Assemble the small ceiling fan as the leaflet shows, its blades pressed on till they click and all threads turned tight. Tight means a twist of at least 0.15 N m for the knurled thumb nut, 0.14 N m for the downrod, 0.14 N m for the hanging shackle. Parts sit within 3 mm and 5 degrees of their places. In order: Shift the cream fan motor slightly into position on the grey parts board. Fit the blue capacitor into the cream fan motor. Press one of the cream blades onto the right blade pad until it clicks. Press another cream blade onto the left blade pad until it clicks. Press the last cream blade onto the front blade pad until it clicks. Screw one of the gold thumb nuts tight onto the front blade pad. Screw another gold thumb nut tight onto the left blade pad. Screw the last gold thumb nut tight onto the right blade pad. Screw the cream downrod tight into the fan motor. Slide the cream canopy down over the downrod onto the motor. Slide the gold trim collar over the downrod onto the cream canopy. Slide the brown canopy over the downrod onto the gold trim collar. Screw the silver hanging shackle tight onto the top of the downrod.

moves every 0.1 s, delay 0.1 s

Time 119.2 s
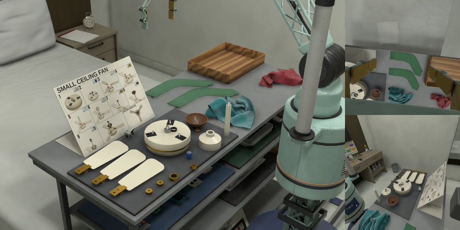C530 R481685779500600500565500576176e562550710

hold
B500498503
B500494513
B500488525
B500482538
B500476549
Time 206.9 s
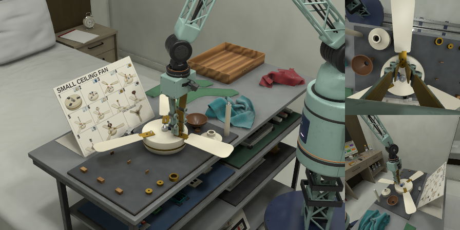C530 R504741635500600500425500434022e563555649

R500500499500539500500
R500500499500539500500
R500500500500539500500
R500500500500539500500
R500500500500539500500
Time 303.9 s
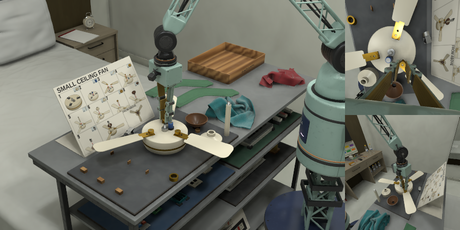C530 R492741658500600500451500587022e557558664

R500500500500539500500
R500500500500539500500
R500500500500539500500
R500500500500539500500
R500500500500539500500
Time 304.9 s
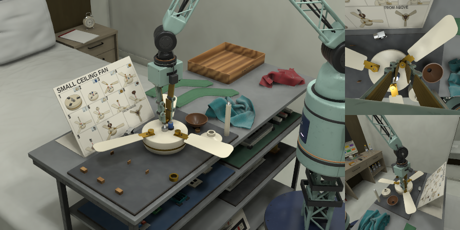C530 R492741658500600500584500554022e557558664

R500500500500539500500
R500500500500539500500
R500500500500539501500
R500500500500539501500
R500500500500539500500
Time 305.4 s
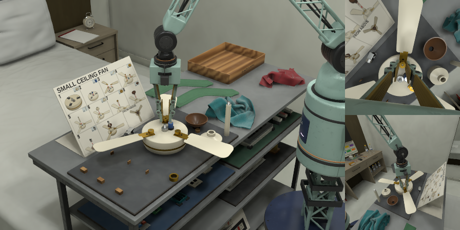C530 R492741658500600500598500482022e557558664

R500500500500539500500
R500500500500539500500
R500500500499539500500
R500500500500539501500
R500500500500539500500
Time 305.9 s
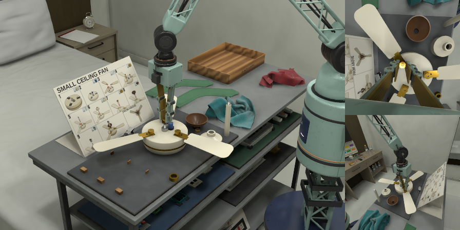C530 R492741658499600500559500419022e557558664

R500500500500535500510
R500500500500521500500
hold
hold
R500500500500495500500
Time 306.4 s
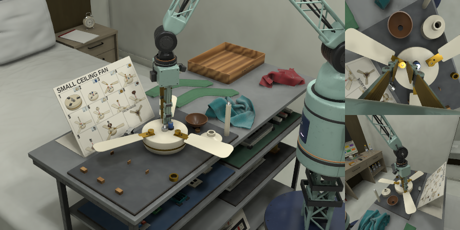C530 R492741658500600500529500404033e557558664

R500500500500481500500
R500500500500467500500
R500500500500462500500
R499500500500461500500
R500500500500460500500
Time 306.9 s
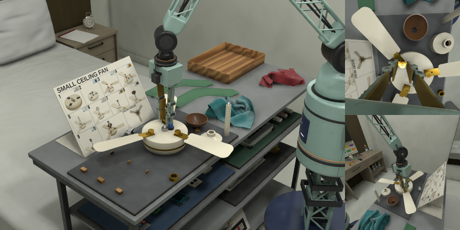C530 R492741658500600500576500435033e557558664

R500500500500461500500
R500500500500461500500
R500500500500461500500
R500500500500461500500
R500500500500461500500
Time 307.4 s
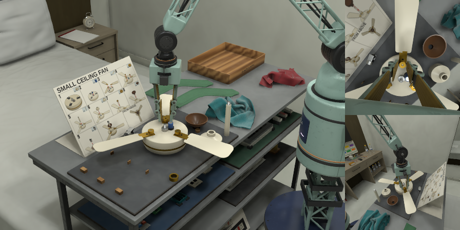C530 R492741658500600500600501505033e557558665

R500500500500461500500
R500500500500461500500
R500500500500462500500
R500500500501461500500
R500500500501461500500
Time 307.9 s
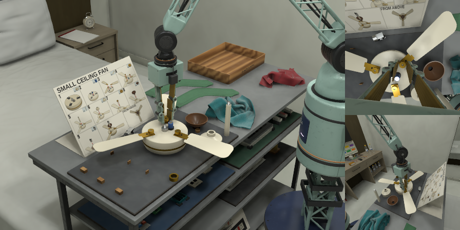C530 R492741658500600500569500572033e557558665

R500500499500461500500
R500500500500461500500
R500500500500461500500
R500500500500461500500
R500500500500461500500
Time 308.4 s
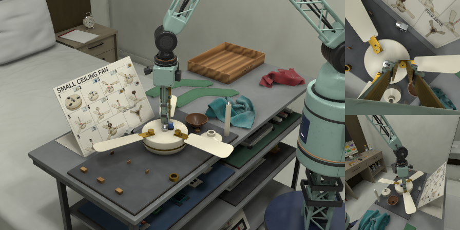C530 R492741658500600500500500600033e557558664

R500500500500462500500
R500500500500462500500
R500500500500461500500
R500500500501461500500
R500500500501461500500
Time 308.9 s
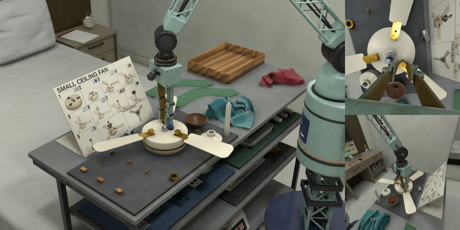C530 R492741658500600500432500574033e557558664

R500500500500461500500
R500500501500461500500
R500500500500461500500
R500500500500461500500
R500500500500461500500
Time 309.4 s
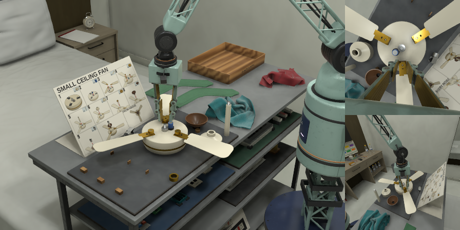C530 R492741658500600500400500507033e557558664

R500500500500461500500
R500500500500461500500
R500500500500461500500
R500500500500461500500
R500500500500461500500
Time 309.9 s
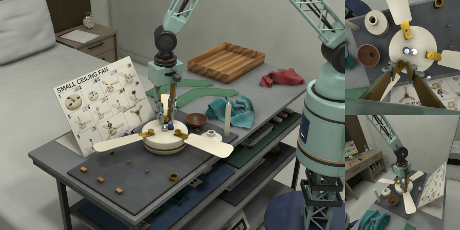C530 R492741658500600500423500436033e557558665

R500500500500462500500
R500500500500473500500
hold
hold
R500500500500500500485
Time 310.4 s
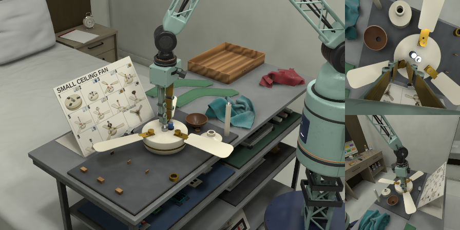C530 R492741658500600500453500412033e557558665

hold
hold
hold
R500500500500501500500
R500500500500513500494
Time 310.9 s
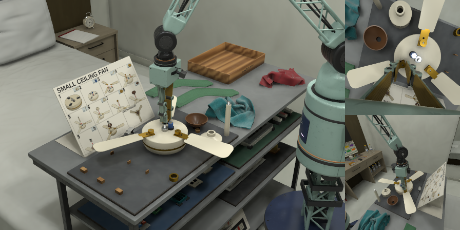C530 R492741658500600500453500412023e557558664

R500500500500528500500
R500500500500537500500
R500500500500539500500
R500500500500539500500
R500500500500539500500
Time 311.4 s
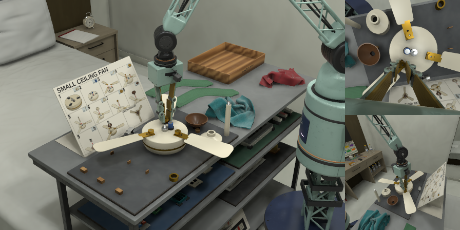C530 R492741658500600500409500459022e557558664

R500500500500539500500
R500500500500539500500
R500500500500539500500
R500500500500539500500
R500500500500539500500
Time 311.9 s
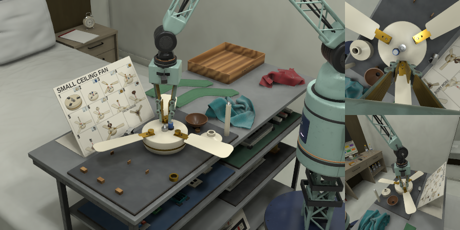C530 R492741658500600500405500533022e557558664

R500500500500539500500
R500500500500539500500
R500500500500539500500
R500500500500539500500
R500500500500539500500
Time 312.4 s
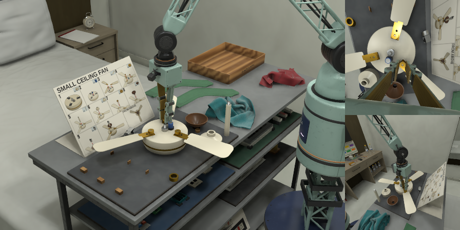C530 R492741658500600500454500589022e557558664

R500500500500539500500
R500500500500539500500
R500500500500539500500
R500500500500539500500
R500500500500539500500
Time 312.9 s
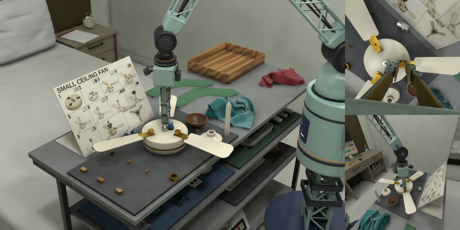C530 R492741658500600500527500596022e557558664

R500500500500539500500
R500500500500539500500
R500500500500539500500
R500500500500539500500
R500500500500539501500
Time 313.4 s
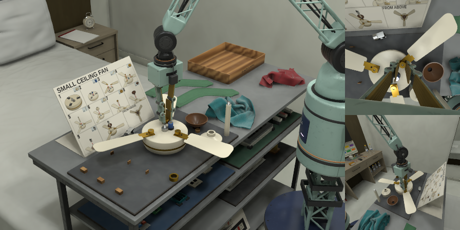C530 R492741658500600500586500551022e557559664

R500500500500539501500
R500500500500539500500
R500500500499539500500
R500500500499539500500
R500500500500539500500
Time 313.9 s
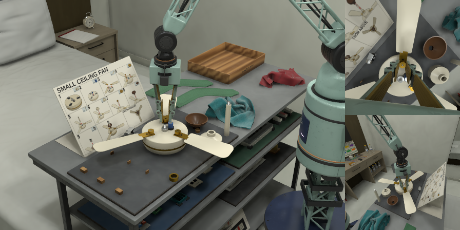C530 R492741658500600500598500479022e557558665

R500500500500539500500
R500500500500539500500
R500500500500539500500
R500500500500539500500
R500500500499539500500
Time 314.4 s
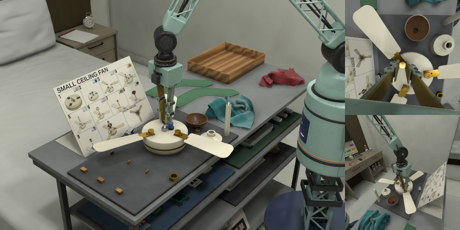C530 R492742658500600500557500418022e557559664

R500500500500533500510
R500500500500517500500
R500500500500504500500
hold
R500500499500494500500
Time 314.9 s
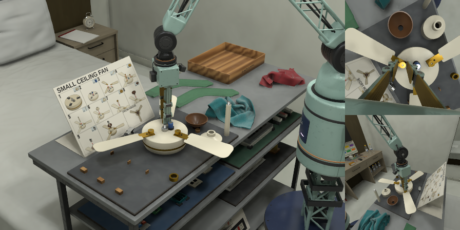C530 R492742658500600500529500404033e557559664

R500500500500478500500
R500500500500465500500
R500500500500461500500
R500500500500461500500
R500500500500461500500
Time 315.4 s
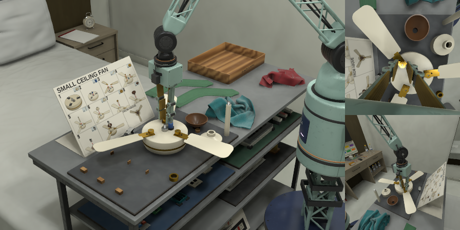C530 R492742658500600500578500437033e557559664

R500500500500461500500
R500500500500461500500
R500500500500461500500
R500500500500461500500
R500500500500461500500
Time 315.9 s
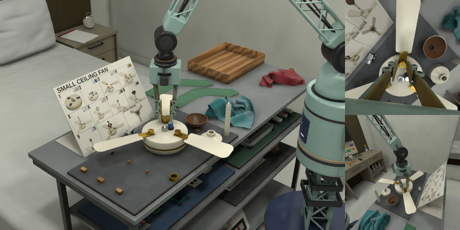C530 R492742658500600500600500508033e557558664

R499500500500461500500
R499500500500461500500
R500500500500461500500
R501500500500461500500
R500500500500461500500
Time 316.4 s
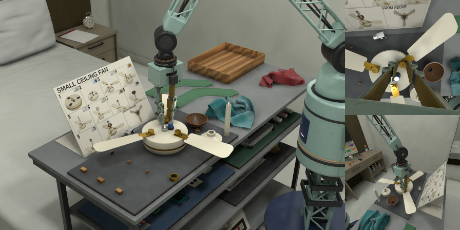C530 R492742658500600500567500574033e557558664

R500500500500461500500
R500500500500461500500
R500500500500461500500
R500500500500461500500
R500500500501461500500
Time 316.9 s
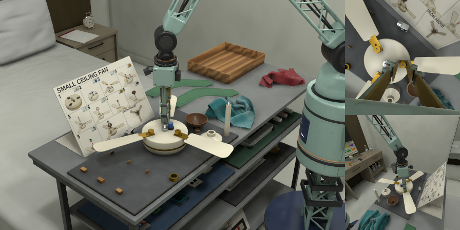C530 R492742658500600500498500600033e557558665

R500500500501461500500
R500500500500461500500
R500500501500461500500
R500499500500462500500
R500500499500461500500
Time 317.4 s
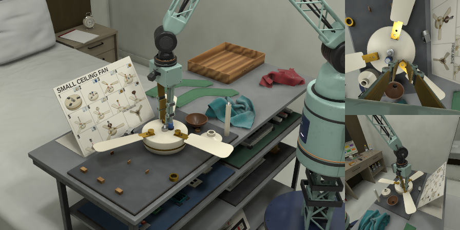C530 R492741658500600500430500571033e557558664

R500500500500467500500
R500500500500483500500
hold
hold
R500500500500501500484
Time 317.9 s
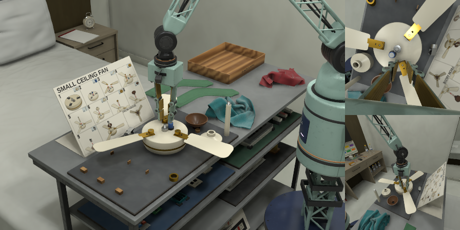C530 R492741658500600500412500547033e557558664

hold
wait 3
R500500500500500500493
hold
hold
R500500500500517500504
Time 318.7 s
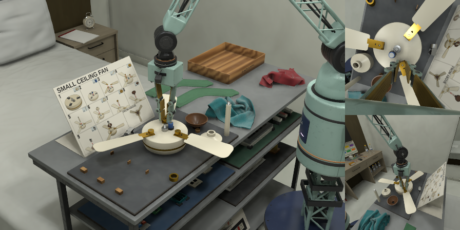C530 R492741658500600500412500547022e557558664

R500500500500534500500
R500500500500539500500
R500500500500539500500
R500500500500539500500
R500500500500539500500
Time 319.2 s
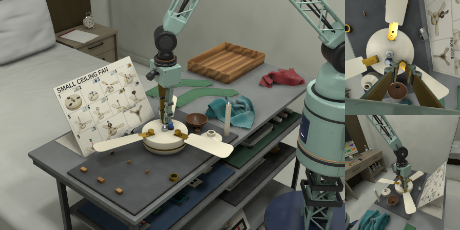C530 R492741658500600500464500593022e557558664

R500500500500539500500
R500500500500539500500
R500500500499540500500
R500500500500540500500
R500500500500539500500
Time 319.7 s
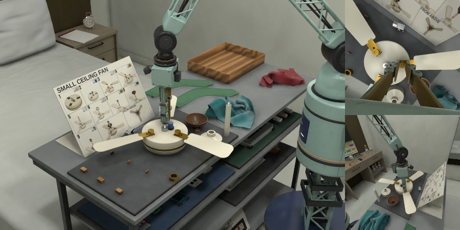C530 R492741658500600500538500592022e557559664

R500500499500539500500
R500500500499539500500
R500500500500539501500
R500500500500539501500
R500500499500539500500
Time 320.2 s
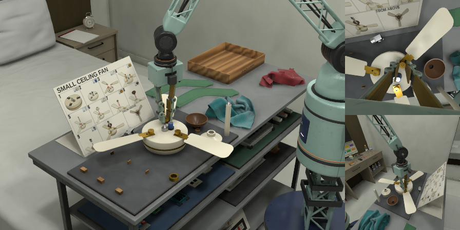C530 R492741658499600501591500541022e557558664

R500500500499540500500
R500500500499540500500
R500500500499536500500
R499500499500532500500
R499500500500527500490
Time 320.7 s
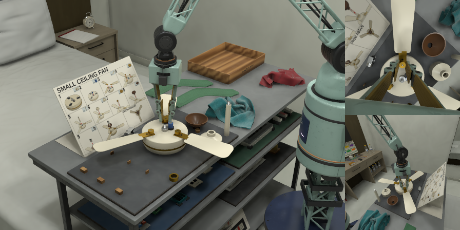C530 R492741658500600500596500473024e557559665

R500500500500521501490
R500500500500515501490
R500500500500510500500
R499500500500505499500
R500500500500502500500
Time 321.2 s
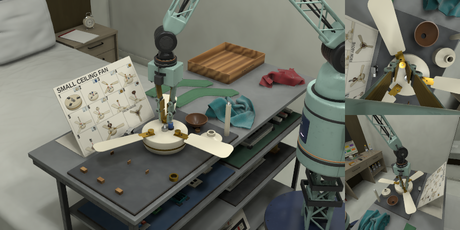C530 R492742658500600500586500450024e557559664

hold
hold
hold
hold
R500500500500500500512
hold
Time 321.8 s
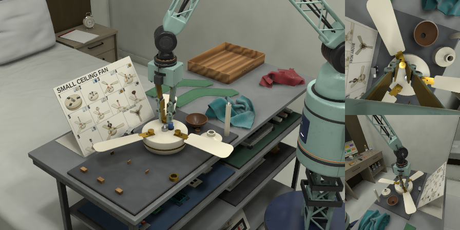C530 R492742658500600500586500449024e557558665

hold
hold
hold
hold
R500498500
R500495500
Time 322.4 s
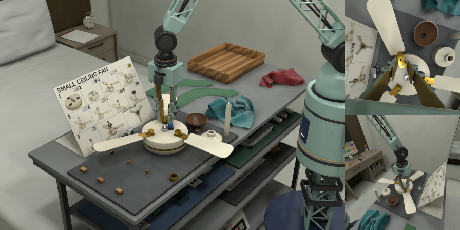C530 R492741658500600500586500449036e557558664

R500490500500499500500
R501487500500498500500
R505484500500493500500
R510483501500487500500
R516481501500479500500
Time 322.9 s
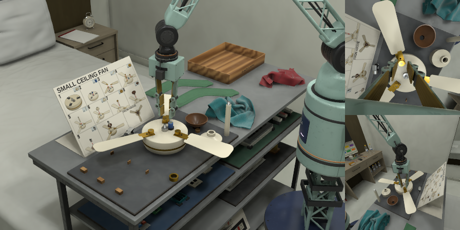C530 R494734658499600500591501459036e563553665

R521481501500472499500
R525482500500468499500
R527483500500465499500
R528484501501464499500
R529485501501464499500
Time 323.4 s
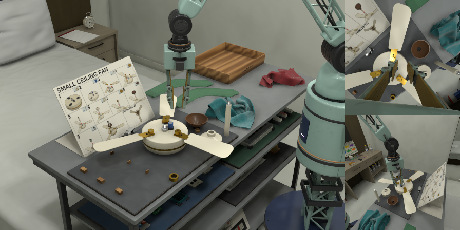C530 R508724659498600500598502520036e576543666

R529486501500463498500
R530486501500463498500
R529487501501464498500
R530488501501464498500
R530490501500464498500
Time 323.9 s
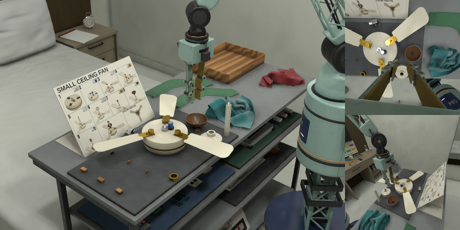C530 R524717660498600500562501579036e590534667

R532491501500464498500
R532492501500464498500
R531493501500464498500
R532495501500464499500
R532496500501464499500
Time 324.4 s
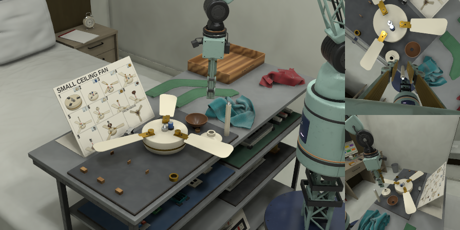C530 R541713661498600500497500600036e604527668

R531499501501466498500
R528502501500469498500
R522504501500475498500
R516505500500482499500
R508506500500490499500
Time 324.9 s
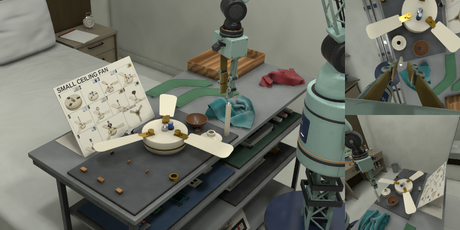C530 R555714661499600500446499584036e610524668

R504505501
R501504500500499499500
R500502500500500499500
hold
hold
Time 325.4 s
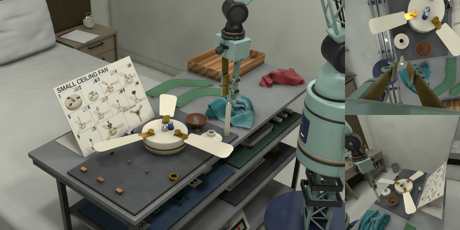C530 R556715661500600500444500583036e608525668

hold
R502506500
R503513501
R502521501
R501526501
